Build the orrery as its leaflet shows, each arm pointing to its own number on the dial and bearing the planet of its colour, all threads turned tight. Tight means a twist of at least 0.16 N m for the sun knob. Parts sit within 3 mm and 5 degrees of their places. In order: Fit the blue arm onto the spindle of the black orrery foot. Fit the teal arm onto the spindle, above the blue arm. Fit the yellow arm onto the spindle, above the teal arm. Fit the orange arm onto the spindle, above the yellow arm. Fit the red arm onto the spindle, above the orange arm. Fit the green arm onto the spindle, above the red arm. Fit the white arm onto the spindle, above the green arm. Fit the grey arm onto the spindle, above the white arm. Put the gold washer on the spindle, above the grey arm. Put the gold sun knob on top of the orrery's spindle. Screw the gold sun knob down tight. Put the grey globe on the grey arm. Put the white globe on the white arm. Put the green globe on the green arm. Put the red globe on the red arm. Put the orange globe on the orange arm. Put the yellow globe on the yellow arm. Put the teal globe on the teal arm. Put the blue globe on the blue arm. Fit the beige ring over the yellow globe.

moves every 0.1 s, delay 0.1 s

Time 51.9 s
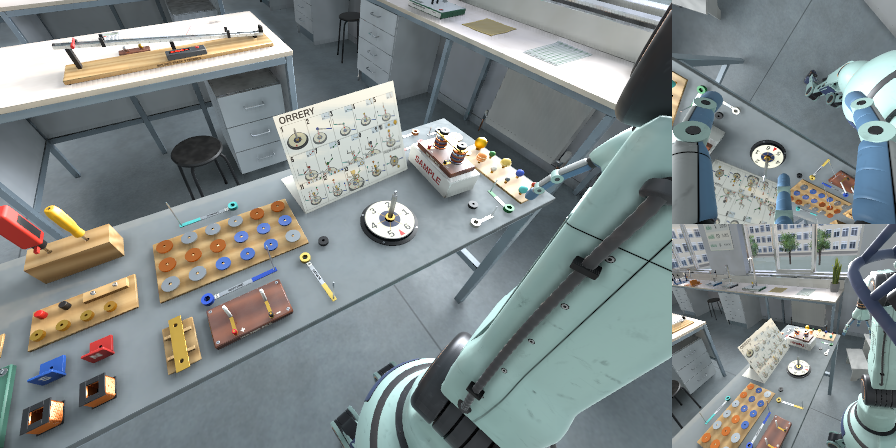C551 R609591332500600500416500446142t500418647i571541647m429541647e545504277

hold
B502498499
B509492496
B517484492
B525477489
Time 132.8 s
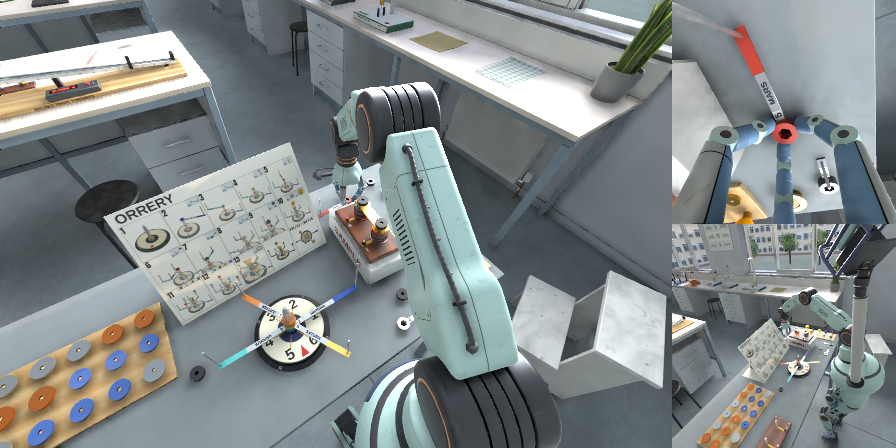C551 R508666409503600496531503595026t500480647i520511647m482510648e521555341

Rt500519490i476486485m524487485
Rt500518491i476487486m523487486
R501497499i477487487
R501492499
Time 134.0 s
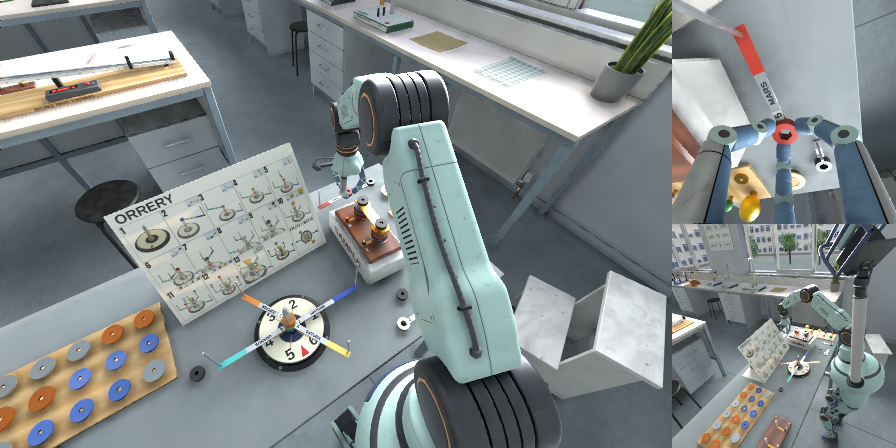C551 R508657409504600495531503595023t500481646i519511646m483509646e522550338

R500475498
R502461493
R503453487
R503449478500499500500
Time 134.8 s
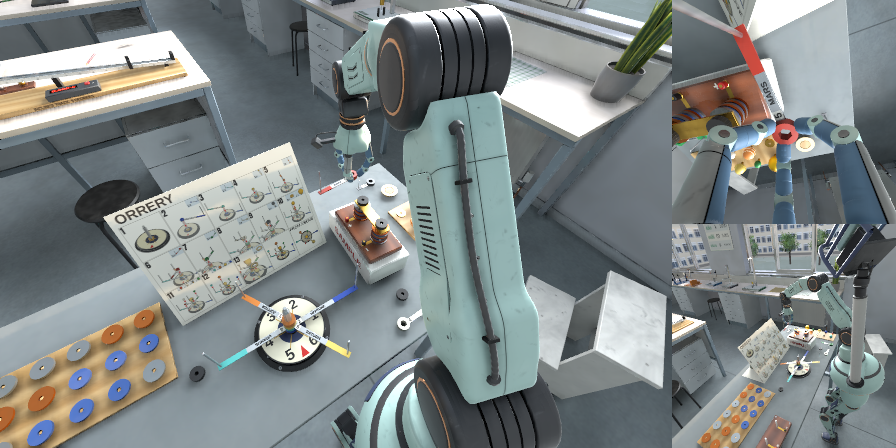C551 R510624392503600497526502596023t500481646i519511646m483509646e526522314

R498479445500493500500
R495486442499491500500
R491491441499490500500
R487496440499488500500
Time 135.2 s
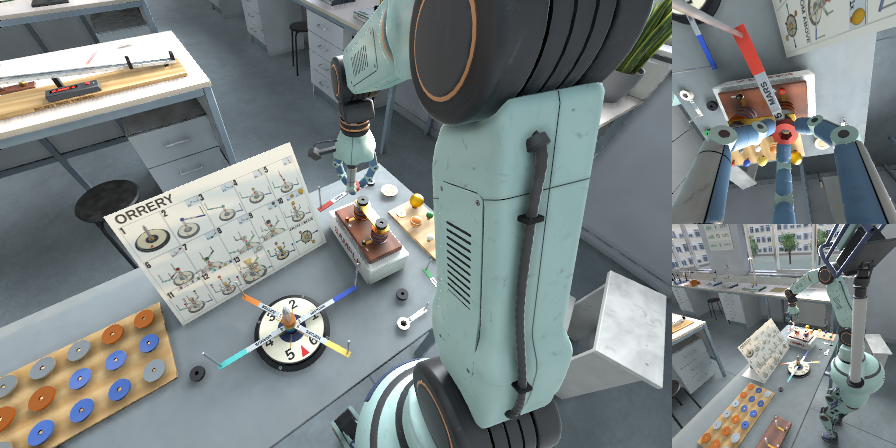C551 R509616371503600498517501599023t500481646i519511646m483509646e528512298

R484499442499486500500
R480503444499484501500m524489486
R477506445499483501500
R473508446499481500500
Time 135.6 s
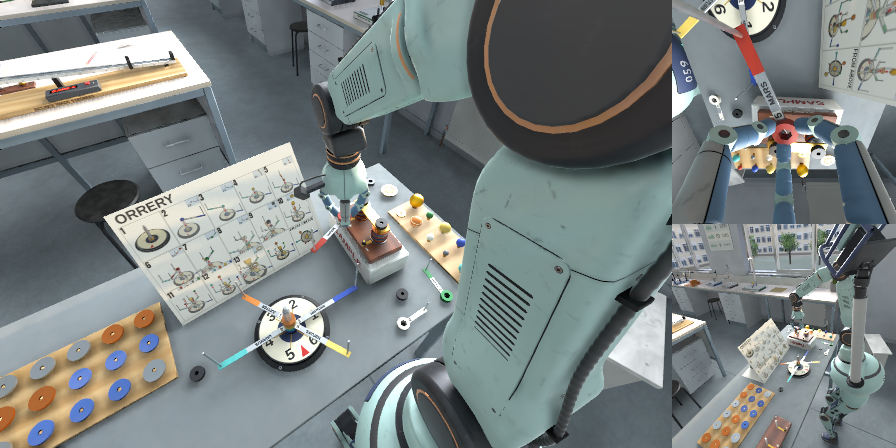C551 R503615346503600499496501600023t500481646i519511646m483509646e531505279

R470509449499479500500
R467512450498477501500
R465513453498476501500
R464513458499477501500
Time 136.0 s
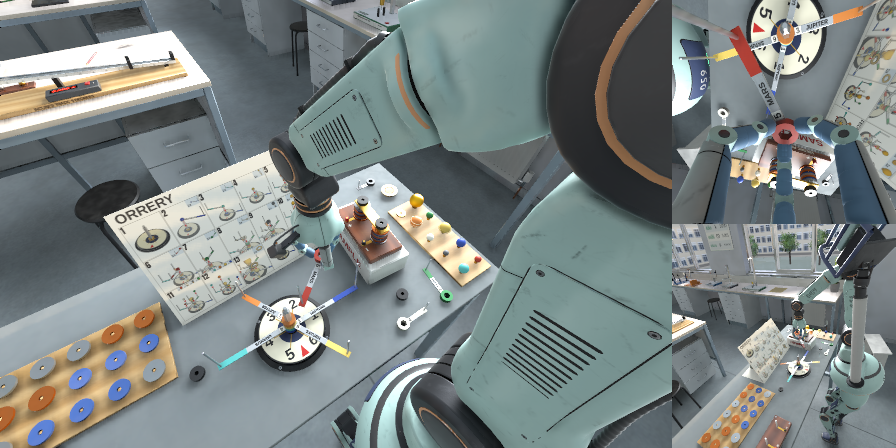C551 R488620320504600500462501593023t500481646i519510646m484510646e533504271

R465513462499479501500
R473511472499484501500
R481508481499489501500
R490504491499494501500
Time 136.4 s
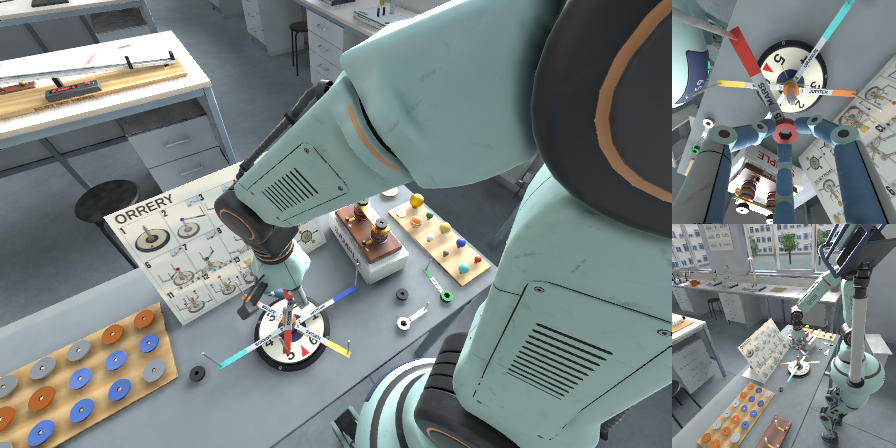C551 R475625306504600501438501579023t500481646i519510646m484510646e529504272

Rm522487486
hold
hold
R499509500499503500500
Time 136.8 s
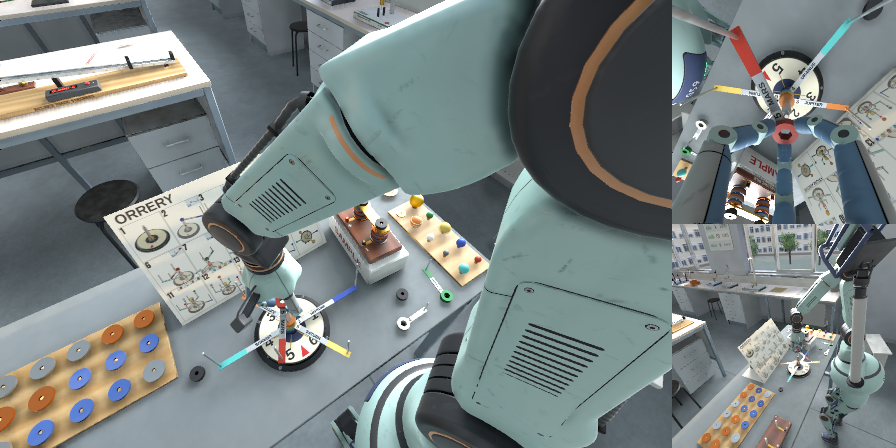C551 R474626304503600501435501576023t500481646i519510646m484510646e529504273

R498518501499505500500
R498521501500504501500
R500520500
R501519499500500500500
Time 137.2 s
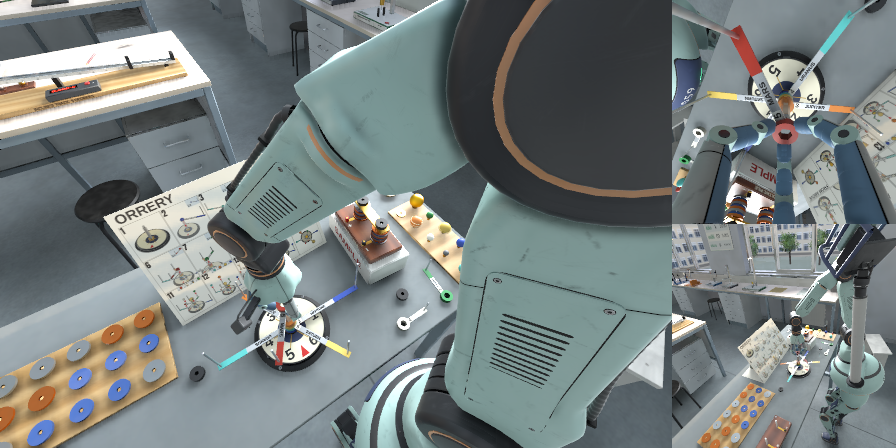C551 R473632305503600500440502580023t500481646i519510646m484510646e524506275

R500519500
R499522500
R499524500
R500520501
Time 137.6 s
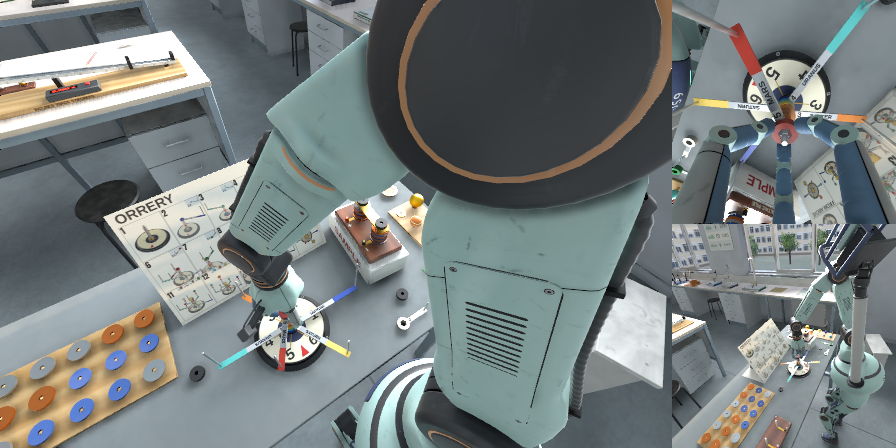C551 R473641305503600500440502580023t500481646i519510646m484509645e517508280

R500514501
R499507500
hold
hold
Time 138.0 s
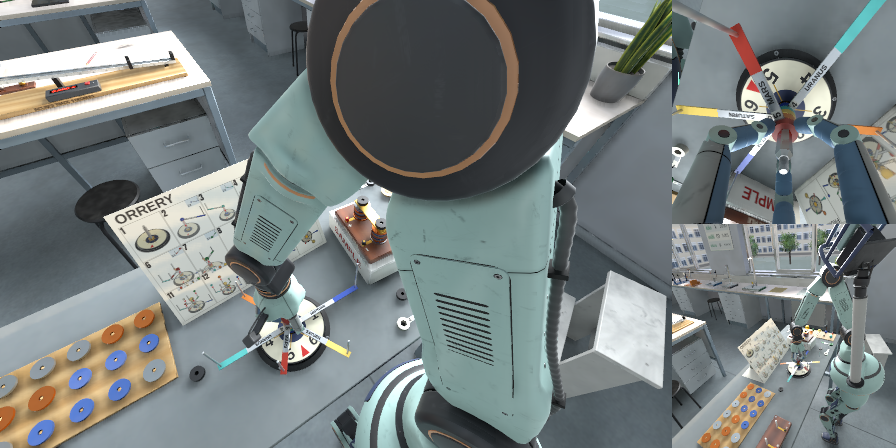C551 R473647305503600500440502580023t500480646i519510646m484509645e512510283

R499500501500498500500
R499500501500496500500
Rt501518491i476487486m521489488
R500500500500499500500
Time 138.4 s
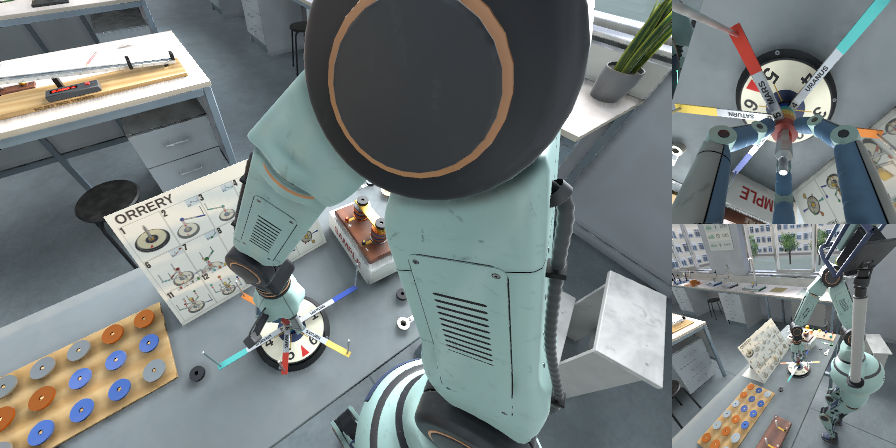C551 R473647305503600500437502578023t500480646i519510646m484509645e512510283

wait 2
Rt500510496i487493494m511494495
R499500501t500499500i499500500m501500500
Rt500498500i502501500m498501500
Rt500496500i503502500m497502500
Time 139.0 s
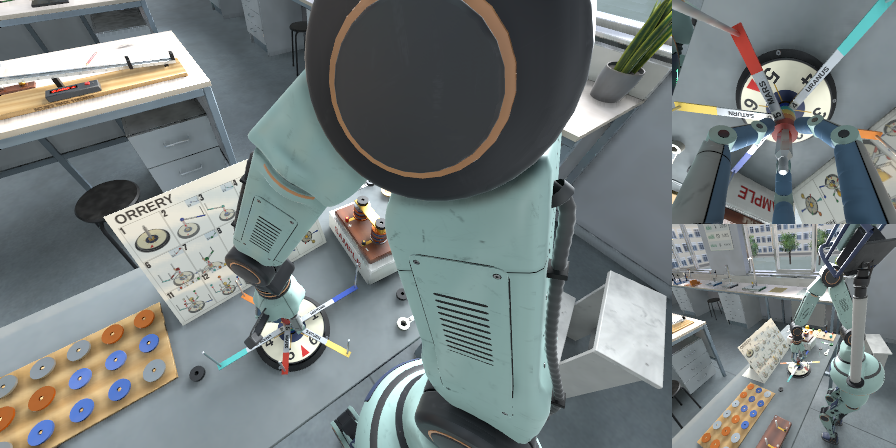C551 R473647305503600500437502577025t500479647i519511646m483509646e512510283

Rt500494500i506503500m493505500
Rt500493499i506503500m493505500
Rt500496500i503502501
hold
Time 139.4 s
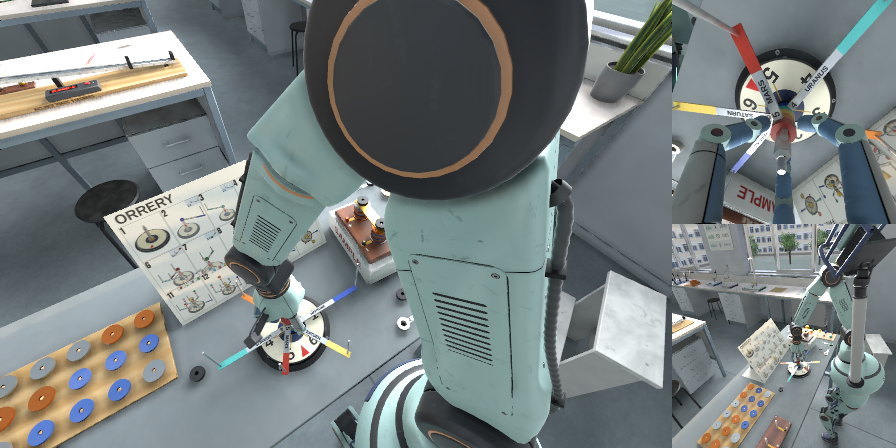C551 R473647305503600500437502577038t500473646i524514646m478513646e512511283

R501495500i499500500
R501487500m500500501
R500476500
R500465500
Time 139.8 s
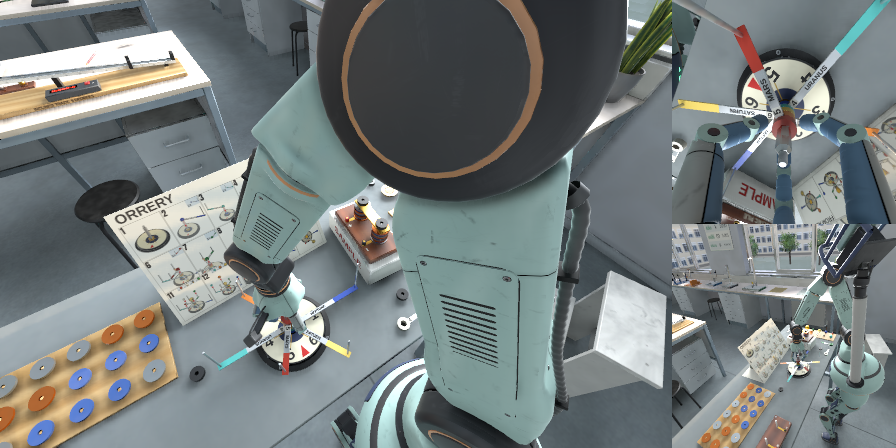C551 R473643305503600500437502577041t500471647i525514647m475514646e517508280

R500459500
R501459499
R500465500
R500475500
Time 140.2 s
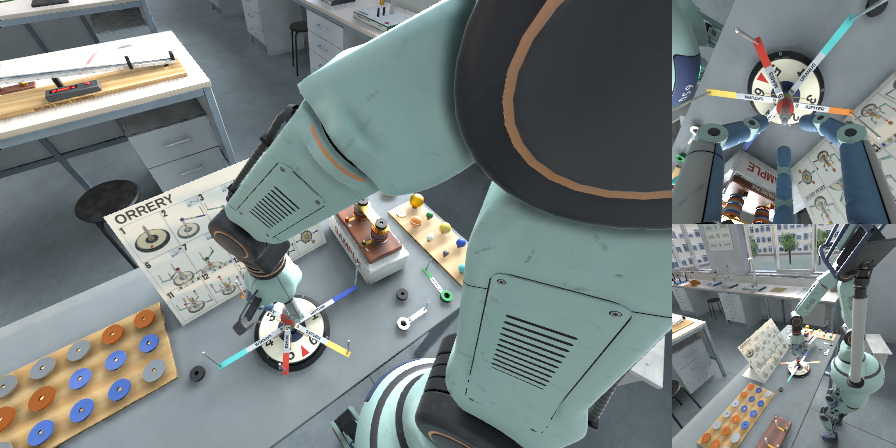C551 R473628305502600500436501577041t500471647i525514646m475514647e527505274

R500486501
R500495500
R500499500
hold
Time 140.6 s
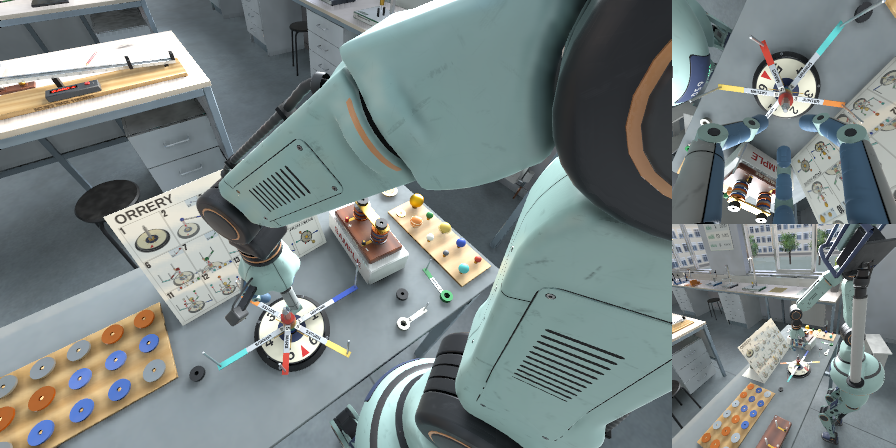C551 R473621305503600500436502577041t500471647i525514646m475514647e531504271

hold
B496501500
B485504500
B470509499
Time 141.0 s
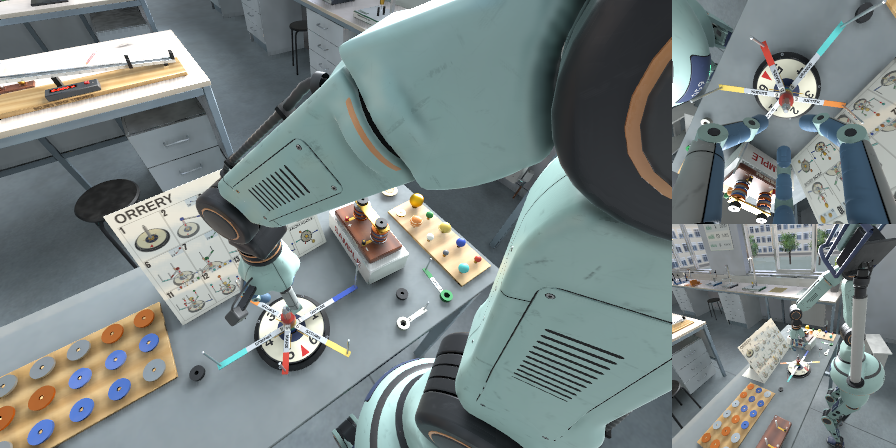C551 R473621304503600500436502577041t500471647i525514646m475514647e531504271

B457513499
B450514499
B451514499
B458512499
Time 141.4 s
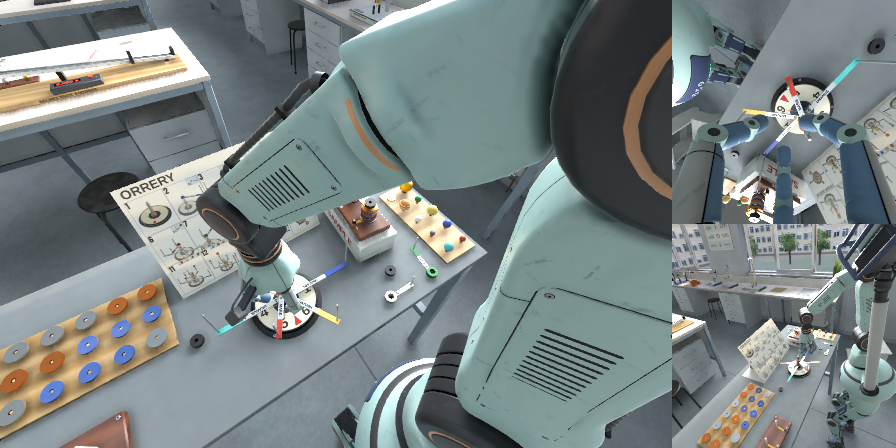C551 R473621305503600500436502577041t500471647i525514646m475514647e531504272

B471508499
B487503499
hold
hold
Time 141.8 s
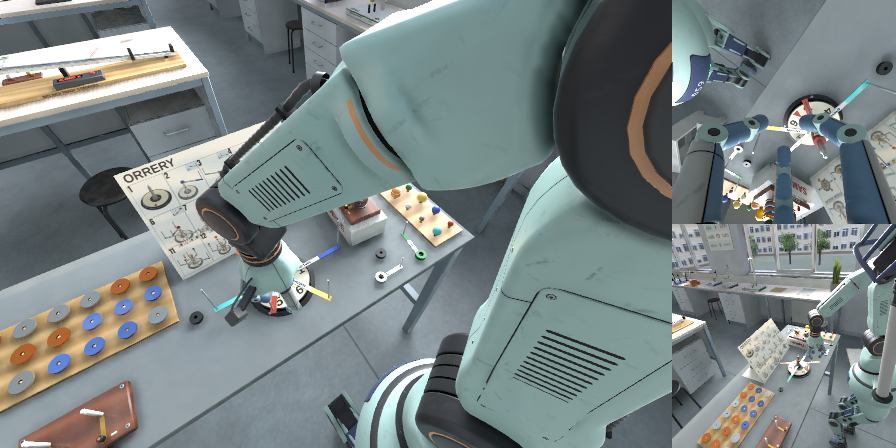C550 R473620305503600501436501577041t500471647i525514646m475514647e531504272

hold
hold
hold
hold
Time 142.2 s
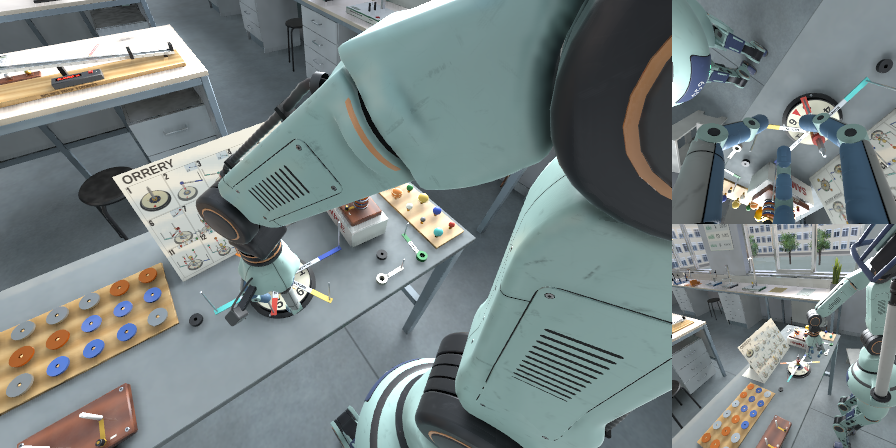C551 R473621305503600500436502577041t500471647i525514646m475514647e531504271

hold
R508498505t500499500i501501500m499501500
R519496511500501500500
R532500518500503500500
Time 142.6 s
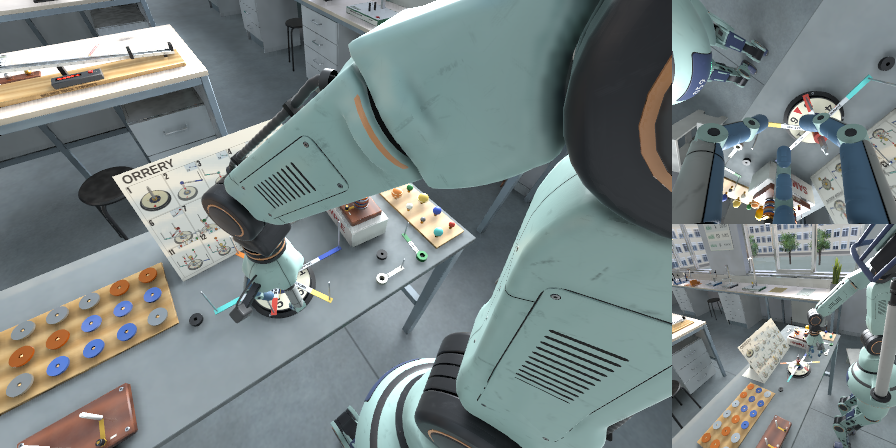C551 R477620307503600500437502578042t500471647i525515646m475515647e534503270

R541505524500504500500
R546510527500505500500
R548512529501506500500
R550514529501507500500
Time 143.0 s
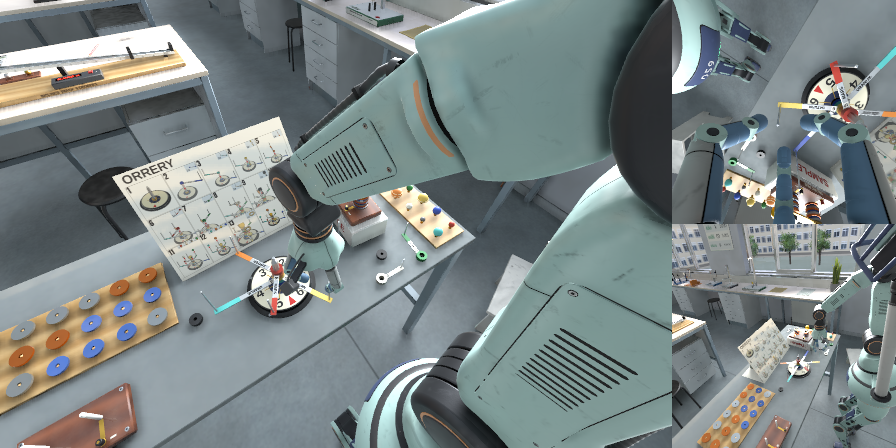C551 R496624318501600499443501582043t500470647i525515646m474515647e536503268

R550516529501507499500
R549517529501506499500
R549517528501506499500
R548518528501506499500
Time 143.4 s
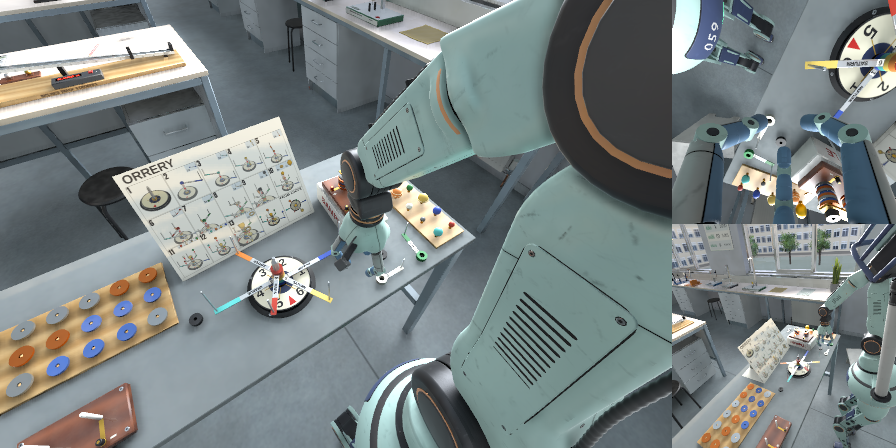C551 R515630329500600499450501587043t500470647i525515646m474515647e534504272

R548520528500505499500
R548521529500504499500
R548522529501503499500
R547523527
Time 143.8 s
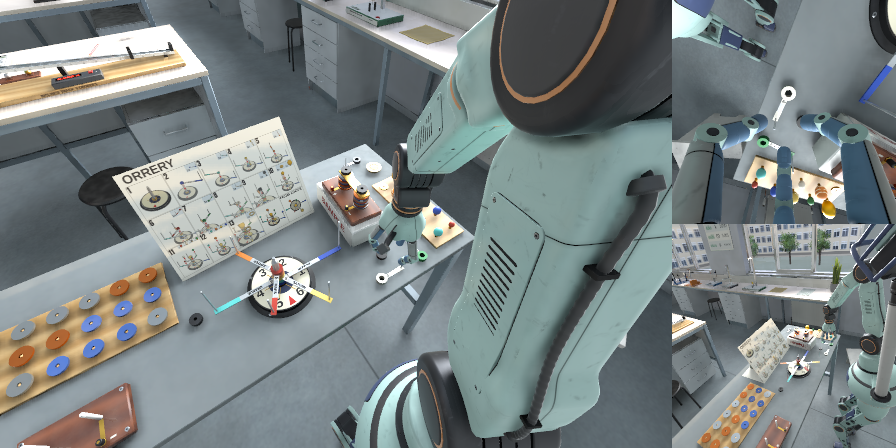C551 R536638342500600499457501590043t500470647i525515646m474515647e535507286

R546525527
R541528525501500500500
R535529521501499500500
R524525515
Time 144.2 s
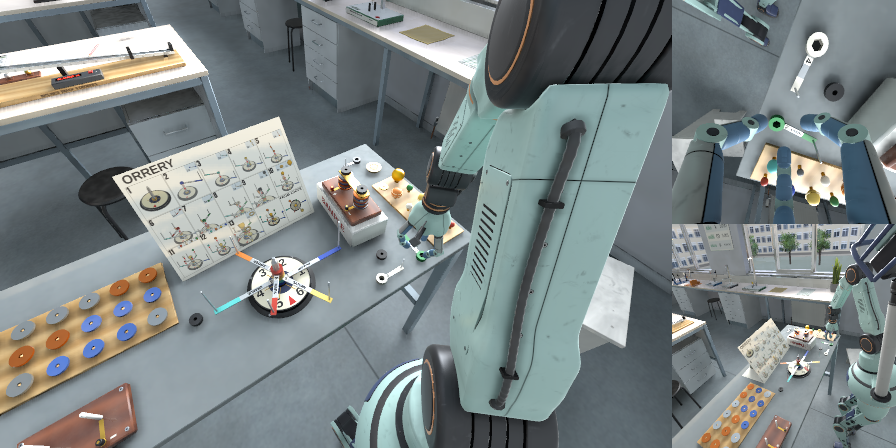C551 R555650352499600500457500590043t500470647i525515646m474515647e541514303

R513520508
R505511503
hold
hold
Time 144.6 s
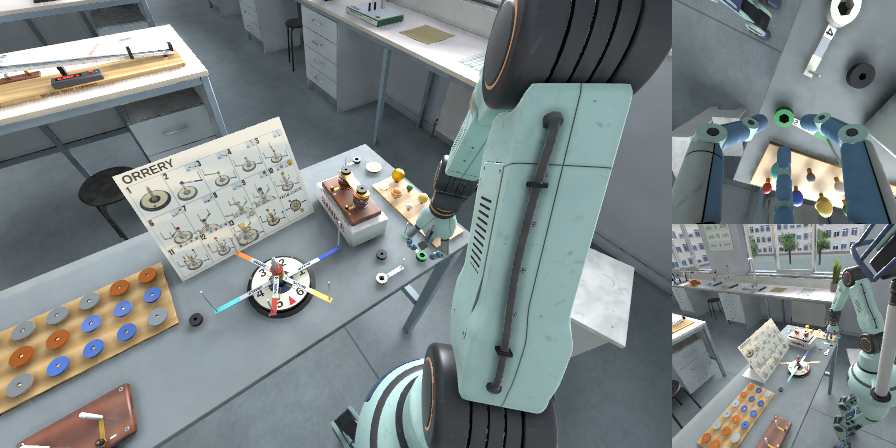C551 R560656356500600500456500590043t500470647i525515646m474515647e546519312

hold
R500507500
R500514500
R499518501
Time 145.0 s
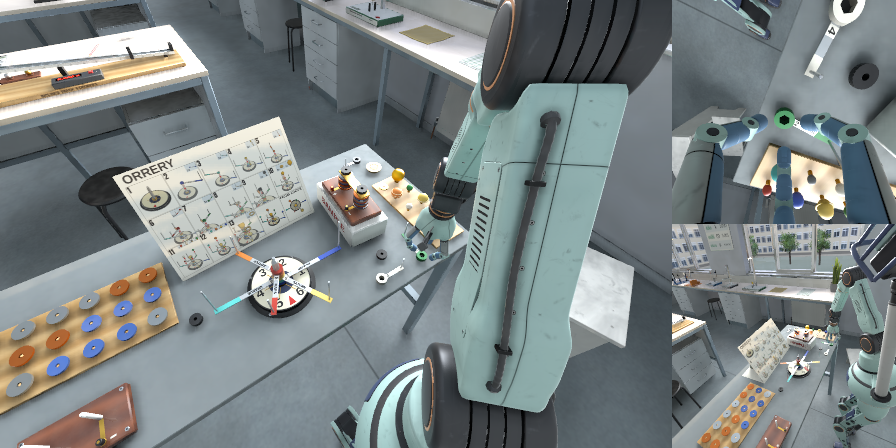C551 R560658356500600500456500590043t500470647i525515646m474515647e546520313

R499519501
R500515500
R500511499
R500505500500500500500
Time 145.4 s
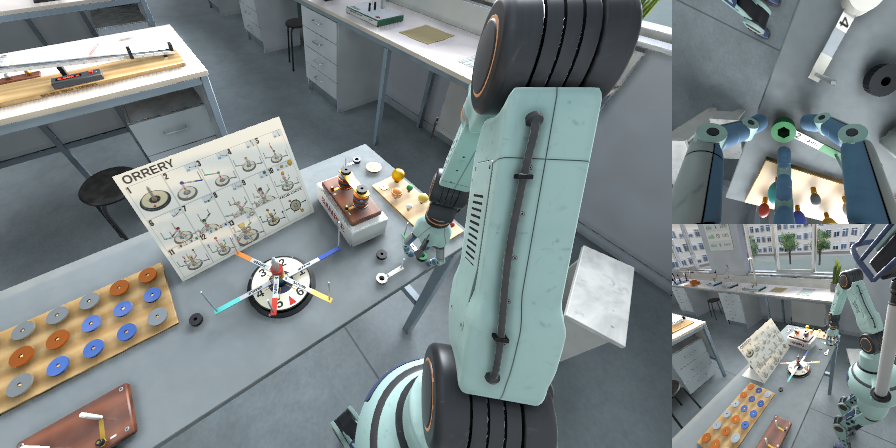C551 R560666356500600500456500590043t500470647i525515646m474515647e547524319

hold
hold
Rt500505500i496498500m505497500
hold
Rt500505500i496498500
